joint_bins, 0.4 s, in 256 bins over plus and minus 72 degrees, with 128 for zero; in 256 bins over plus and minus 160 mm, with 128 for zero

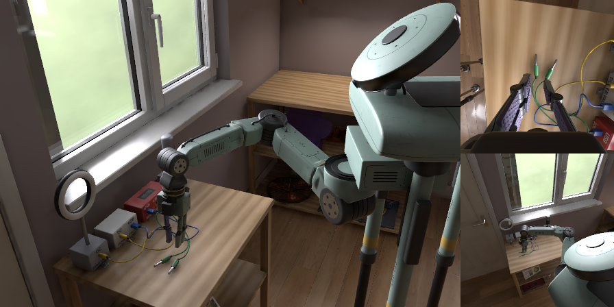R joints 62 103 -87 107 105 -82 -28, 714 -29 856, 6 11 -99, 96 -28 2, 24. Torso joints 596. Base. Camera 456 957 1664, 7 -88 -47, -100 -6 -3

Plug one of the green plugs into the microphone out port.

127 127 126 128 128 129 126 51 129 128 128 128
